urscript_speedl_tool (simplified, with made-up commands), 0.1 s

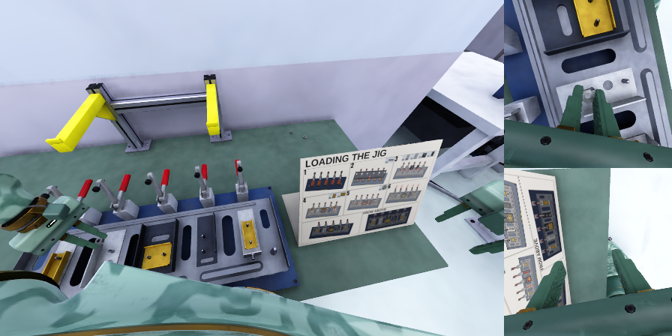R 454 375 115, 1 100 -1, 36 -1 -93, 62. L -395 449 119, 35 93 -10, -29 0 -96, 15. Base. Head 10 52. Camera 588, 0 79 62, 100 0 0

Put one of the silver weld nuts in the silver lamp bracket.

right: speedl(in_tool([0.000, 0.000, 0.000, 0.00, 0.00, 0.00]), a=5)
right: rq_move(112)
left: speedl(in_tool([-0.004, 0.012, 0.027, -0.04, -0.06, 0.08]), a=5)
left: rq_move(254)
set_base([0.000, 0.000, 0.00])
set_head([0.00, 0.00])
